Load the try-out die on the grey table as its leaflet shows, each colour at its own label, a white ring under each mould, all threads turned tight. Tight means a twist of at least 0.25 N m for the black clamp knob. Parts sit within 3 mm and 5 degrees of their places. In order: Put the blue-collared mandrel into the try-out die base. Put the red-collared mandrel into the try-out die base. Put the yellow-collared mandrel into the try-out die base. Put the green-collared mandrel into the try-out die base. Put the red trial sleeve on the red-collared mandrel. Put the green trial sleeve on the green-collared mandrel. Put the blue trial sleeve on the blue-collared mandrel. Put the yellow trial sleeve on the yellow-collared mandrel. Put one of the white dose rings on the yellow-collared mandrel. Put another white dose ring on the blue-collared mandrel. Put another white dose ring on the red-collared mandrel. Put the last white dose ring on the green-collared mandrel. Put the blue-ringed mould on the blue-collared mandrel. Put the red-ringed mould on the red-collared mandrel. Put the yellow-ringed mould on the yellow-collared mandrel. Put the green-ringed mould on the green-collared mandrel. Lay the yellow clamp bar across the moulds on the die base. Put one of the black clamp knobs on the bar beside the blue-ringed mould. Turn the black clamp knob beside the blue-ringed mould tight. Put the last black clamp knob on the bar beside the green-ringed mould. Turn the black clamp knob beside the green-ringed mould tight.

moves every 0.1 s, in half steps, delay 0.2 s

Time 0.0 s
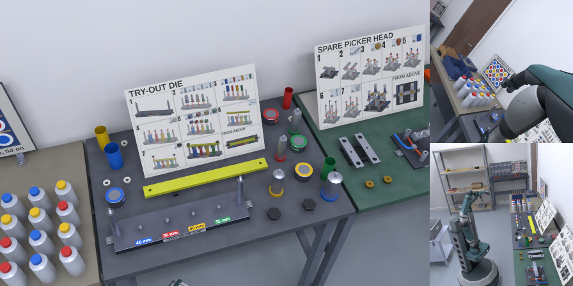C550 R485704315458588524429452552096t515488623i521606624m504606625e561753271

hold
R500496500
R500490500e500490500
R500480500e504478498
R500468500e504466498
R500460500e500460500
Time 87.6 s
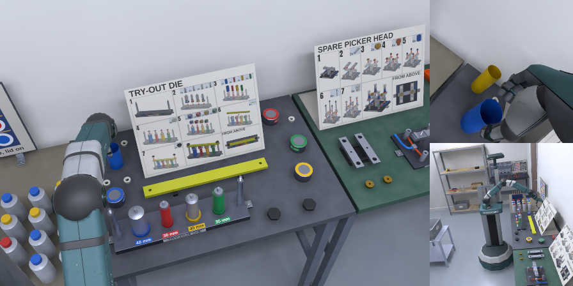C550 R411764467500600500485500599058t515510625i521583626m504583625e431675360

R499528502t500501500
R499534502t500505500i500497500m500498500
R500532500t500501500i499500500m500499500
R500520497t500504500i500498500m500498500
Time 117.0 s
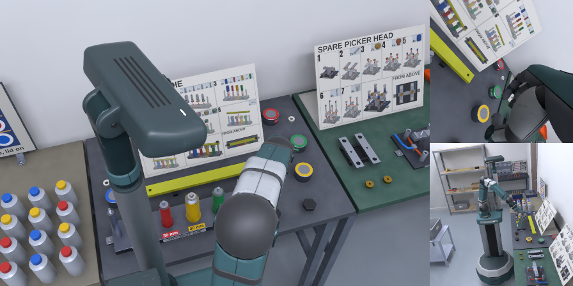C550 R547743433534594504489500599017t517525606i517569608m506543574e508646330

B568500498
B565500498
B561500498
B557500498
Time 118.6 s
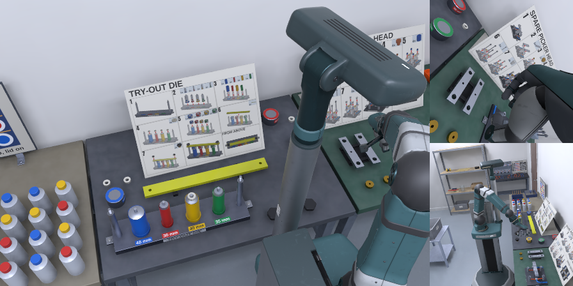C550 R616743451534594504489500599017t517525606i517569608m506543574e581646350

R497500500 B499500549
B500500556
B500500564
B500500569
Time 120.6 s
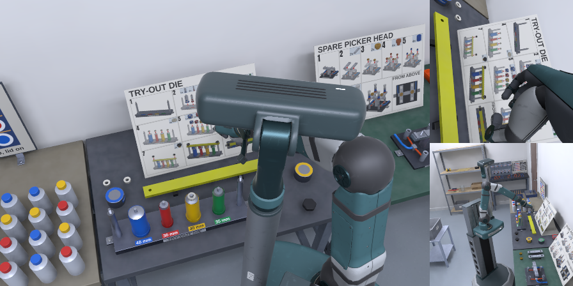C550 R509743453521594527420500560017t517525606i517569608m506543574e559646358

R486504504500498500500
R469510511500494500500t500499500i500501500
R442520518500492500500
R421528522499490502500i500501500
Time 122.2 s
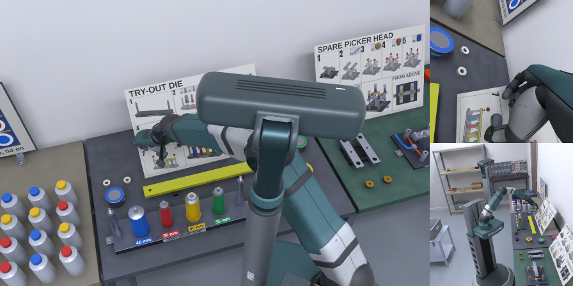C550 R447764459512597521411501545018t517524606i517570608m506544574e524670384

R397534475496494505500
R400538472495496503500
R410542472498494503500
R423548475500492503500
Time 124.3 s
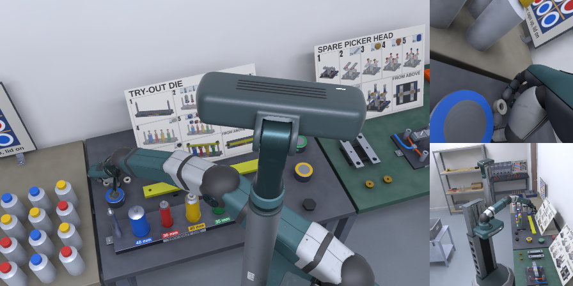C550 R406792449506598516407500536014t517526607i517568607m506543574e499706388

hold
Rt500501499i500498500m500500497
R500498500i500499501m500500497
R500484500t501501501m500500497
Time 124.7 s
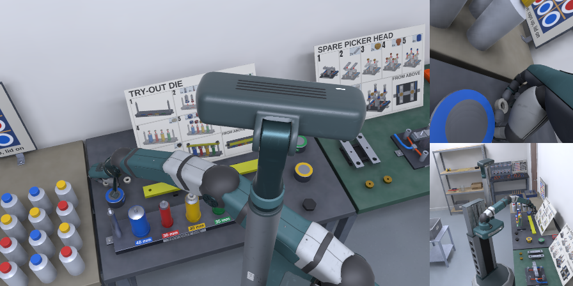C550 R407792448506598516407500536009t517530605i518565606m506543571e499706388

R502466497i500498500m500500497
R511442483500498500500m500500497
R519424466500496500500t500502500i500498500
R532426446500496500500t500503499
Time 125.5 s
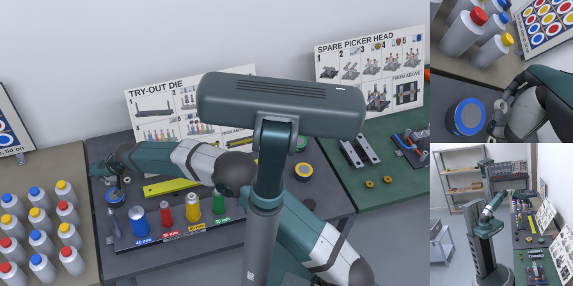C550 R415772435505598517405499532008t518530606i518564607m506544566e507683380

R555446424498494499500i500495498m500500498
R556446427500494497500
R556446427500494497500t500505499i501495498
R557456428498494499500m500501499
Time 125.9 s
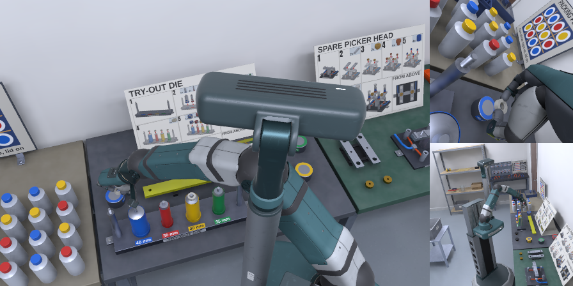C550 R427760419504598517404499528009t518530606i518564607m506545564e518665370

R554472435498494499500
R535500459
R515522481
R503522492
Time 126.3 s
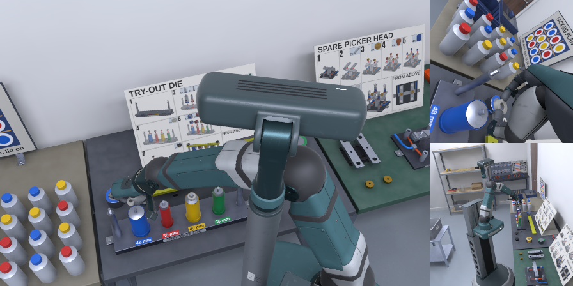C550 R439752405503598518403499523009t517531606i518564607m506545563e532654360

hold
hold
hold
R500510500
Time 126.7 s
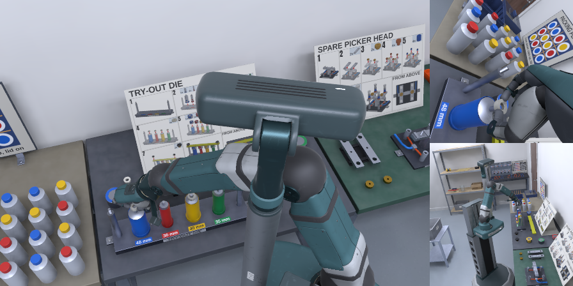C550 R440756404504598517403500523009t517531606i518564607m506545563e532654359

R501518498
R501522498
R500520500
R500514500
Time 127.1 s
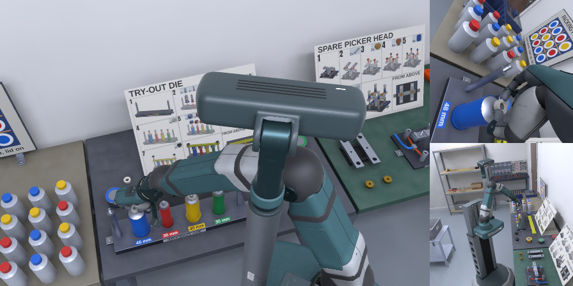C550 R440758404504598517403500523009t517531606i518564607m506545563e531654360

hold
hold
hold
Rt500504498i500496498
Rt500501500i500499500
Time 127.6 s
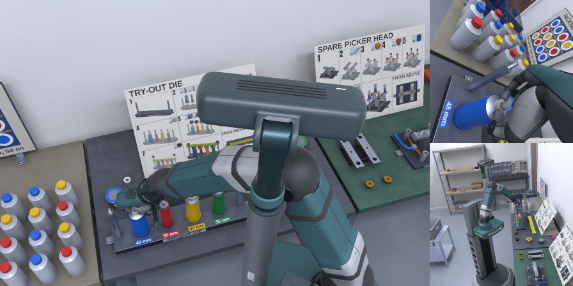C550 R440760404504598517403500523009t517531606i518564607m506545563e530655360

Rt500499500i500501500
Rt500496501i500503500
R500500500t500495500i500505500
hold
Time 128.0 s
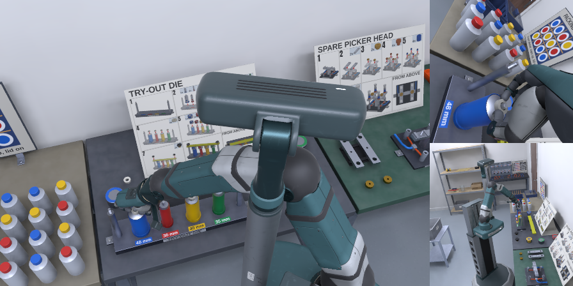C550 R440761404504598517403500523010t517530607i518565607m506545563e530655360

Ri500502500m500499505
Ri499500500m500498507
R500496500m500498507
R500486500m500500506
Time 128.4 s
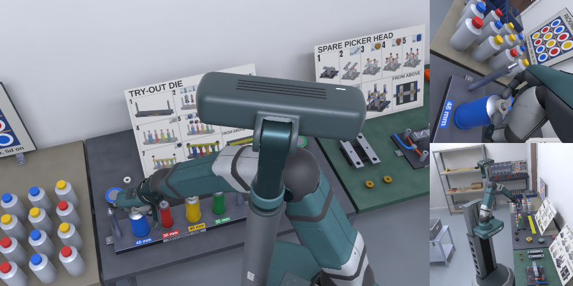C550 R440761404504598517403500523016t517525607i518569607m506545565e530655360

R499474504t500498500i500502500m500500505
R490470523500504500500
R479478542497508500500
R473506557494514501500
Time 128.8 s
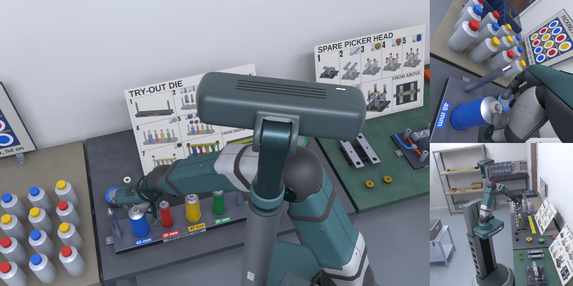C550 R440758404504598517403500523017t517525607i517569607m506544572e531654360

R472534565492520504500
R471550572492522504500
R473554576492522504500
R475556580493522505500
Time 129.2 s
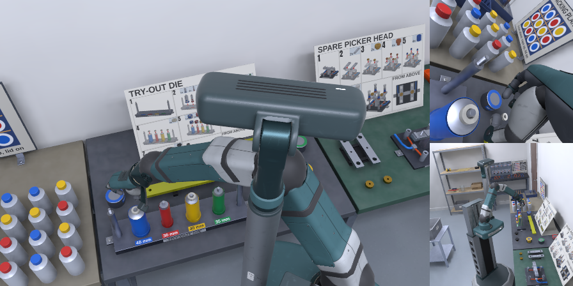C550 R433760417505599511406500535019t517523607i517571607m506543574e525659366

R477556581493520505500
R480556581493520505500
R481554579495520506500
R487546571495518506500
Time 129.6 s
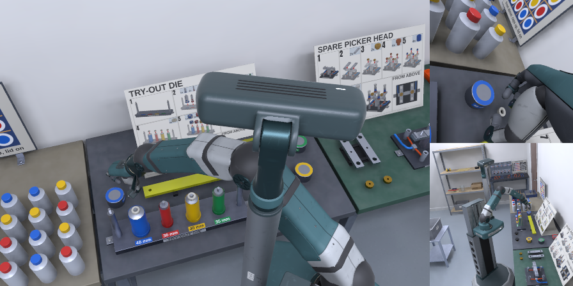C550 R427772434504600504413501550019t517523607i517571607m506543574e515671376

R490540561496516505500
R494530546499510504500
R496522530500506503500
R499512514
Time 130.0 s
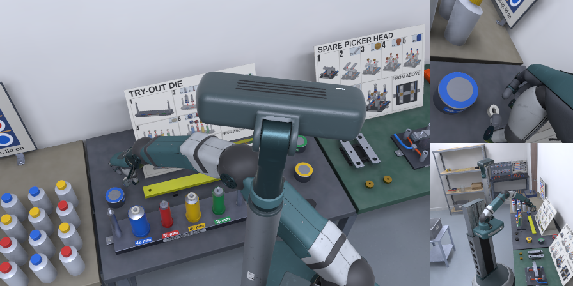C550 R424782448501600500420501560019t517523607i517571607m506543574e510685386

R501504506
R502500501
hold
R500502500
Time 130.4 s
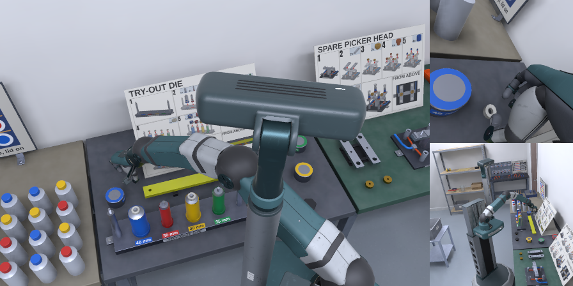C550 R423784451500600500421500562019t517523607i517571607m506543574e509688388

R500516500
R500530500
R500538500
R500536500
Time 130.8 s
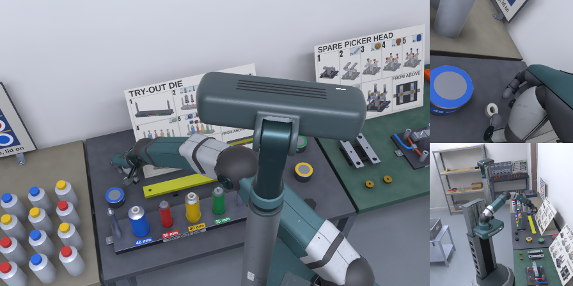C550 R423787451500600500421500562019t517523607i517571607m506543574e508689388

R500522500
hold
hold
Rt500506500i500495501
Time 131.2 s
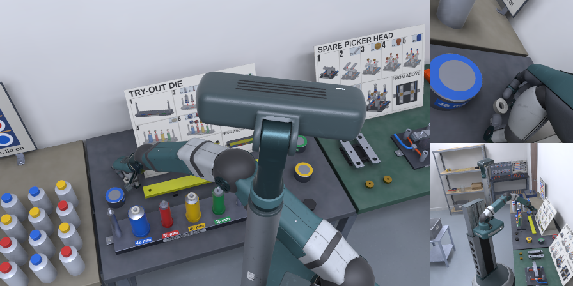C550 R423792451500600500421500562019t517523606i517570607m506543574e507693390

Rt500512500i501489501
Rt501510500i501491501
Rt500500499i500500499
Rt500500498i500500498m500500497
Rt500502498i500498498
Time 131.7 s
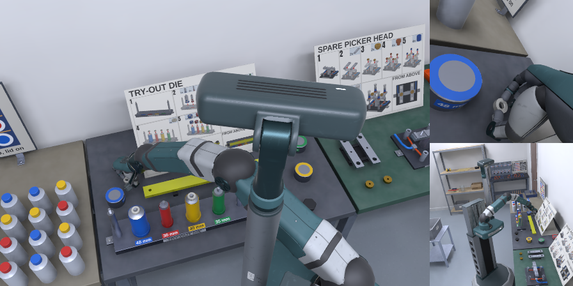C550 R423792451500600500421500562008t517530607i518564608m506543574e507693390

R501498498i500498499m500500497
R502486497t501504499i501496499m500500497
R504468495t501504499m500500497
R514446483m500500497
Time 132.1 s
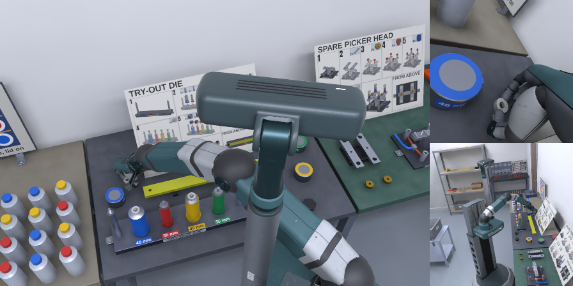C550 R423792451500600500421500562008t517530605i518564606m506543571e507693390

R523430467500498500500i500496499m500500497
R536426452500496500500m500500497
R546432439t500505499i500495499m500500497
R551438433498496499500
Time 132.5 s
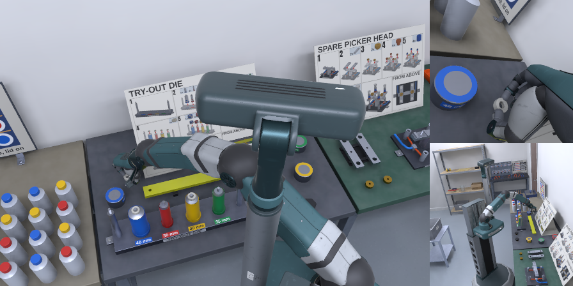C550 R426782447500600500421500561008t517531606i518564607m506543567e511683386

R555444431m500501498
R556446429498496499500
R559446429498496499500
R560446430498496499500
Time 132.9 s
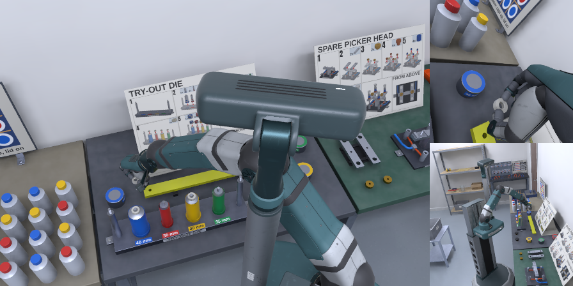C550 R437768433499600501419499559008t517531606i518564607m506544564e522666376

R559450432498496499500
R558460433498496499500
R556474439500496497500
R539498457
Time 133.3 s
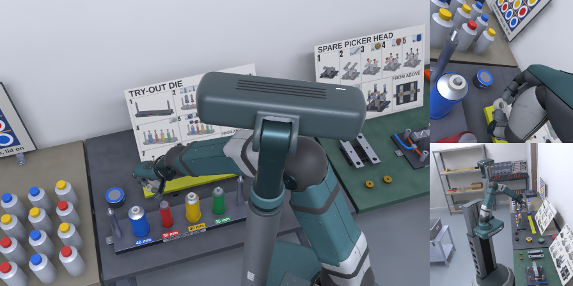C550 R450756419499600501418499557008t517531606i518564607m506544563e536653364

R521516476
R507516491498500499500
R501506498498500499500
R501500498
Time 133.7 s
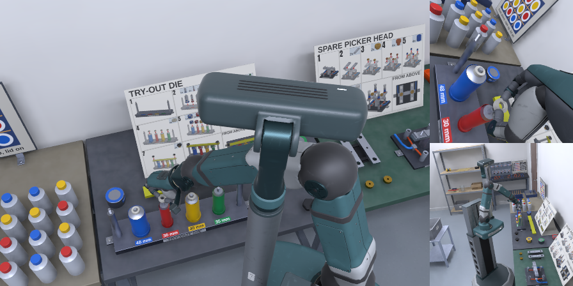C550 R459754410499600501417499555008t517531606i518564607m506544563e544649357

hold
R500502500
R500510500
R500518500
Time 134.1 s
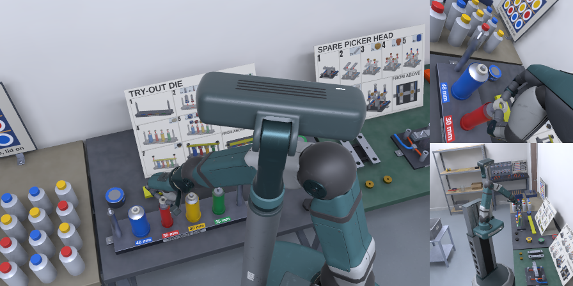C550 R460756409500600500417500555008t517531606i518564607m506544563e544649358

R500524500
R500522500
R500512500
hold
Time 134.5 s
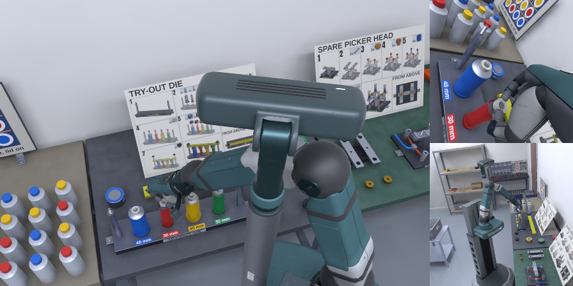C550 R460759409500600500417500555008t517531606i518564607m506544563e542650359

hold
Rt500503499i500497499
Rt500500501i500499500
Rt500498500i500502500
Rt500496500i500505500
Rt500496500
Rt500496500m500500501
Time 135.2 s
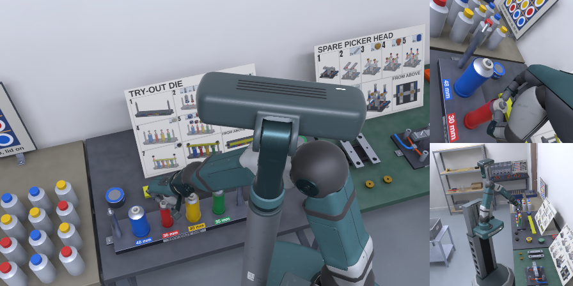C550 R460761409500600500417500555010t517530607i518564607m506544563e541650359

Rm500499505
R500500500i499501500m500498507
R500492500m500499507
R502476501m500500506
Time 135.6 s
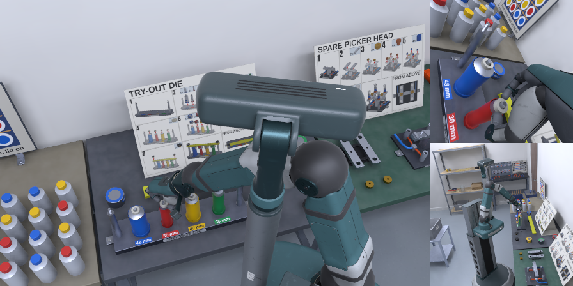C550 R460761409500600500417500555016t517525607i518568607m506544565e541650359

R510458513500504500500
R524446531500508500500
R540454552500514500500t500499500i500501500
R557476570500520500500
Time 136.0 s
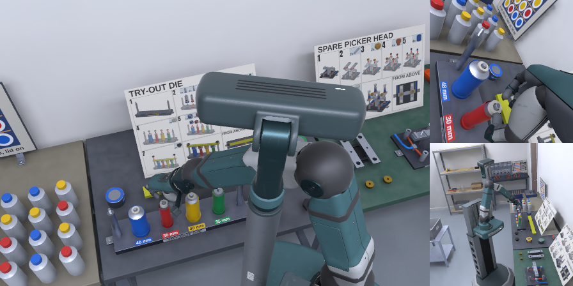C550 R460756410500600500417500556016t517525607i517569607m506543573e544649358

R568494579500522500500
R575500580500524500500
R580500576500524500500
R584500574501524498500
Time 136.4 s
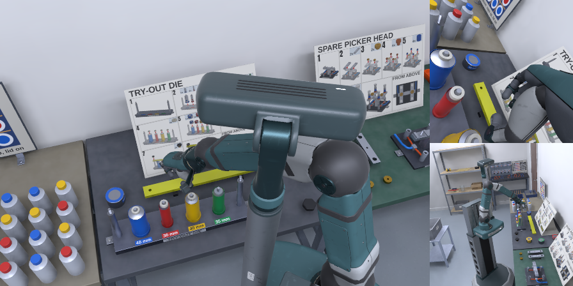C550 R471750424500600500426500567018t517524607i517570607m506543574e549648358

R588500572501524498500
R592500568501524498500
R594500562501524498500
R598500557501524498500
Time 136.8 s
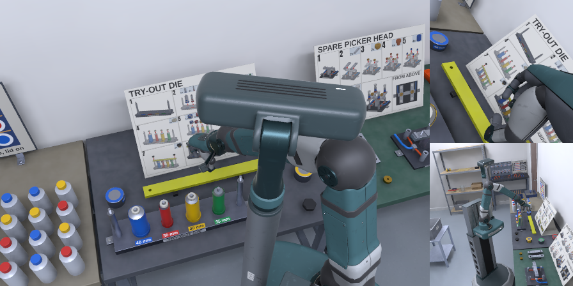C550 R488750440500600500440500580018t517524607i517570607m506543574e553648361

R602502555501524498500
R601504552501524498500
R599510555500524500500
R595516560500524500500
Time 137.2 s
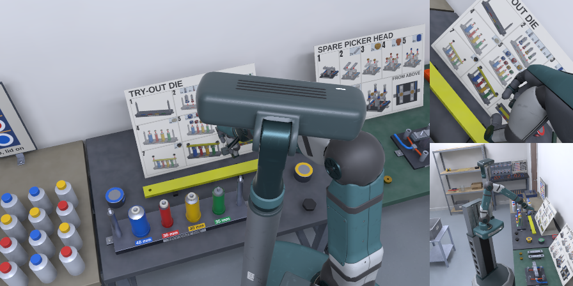C550 R507749452500600500455500589018t517524607i517570607m506543574e557647363

R588524567501522498500
R581534572501518498500
R572540577501516498500
R561546581500514500500
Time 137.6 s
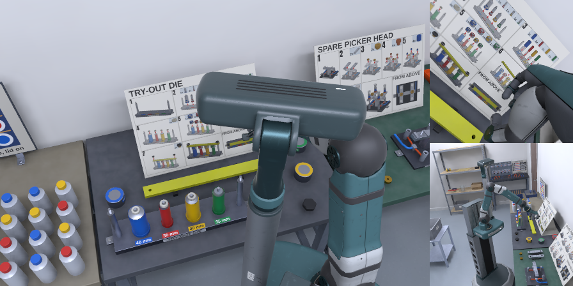C550 R526753465500600500471500596018t517524607i517570607m506543574e559649370

R555550582500512500500
R555550582501512498500
R558550579503512500500
R560550578503512500500
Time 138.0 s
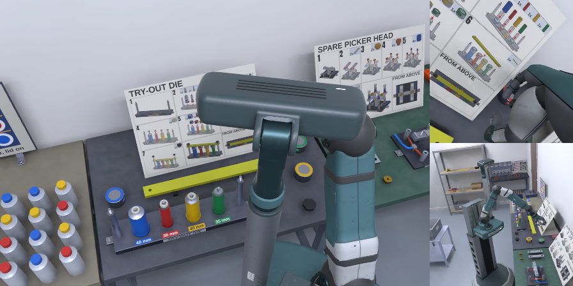C550 R538762482500600499482501598018t517524607i517570607m506543574e560656385

R562548577501512498500
R564548574500512500500
R563548568503512500500
R562544564503510500500
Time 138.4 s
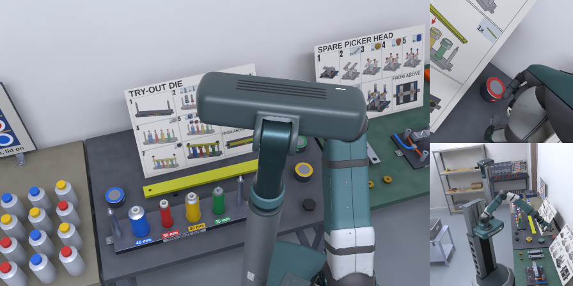C550 R550773500500600499491501600018t517524607i517570607m506543574e563668401

R552538551501508498500
R538530535503506500500
R525518520503504500500
hold
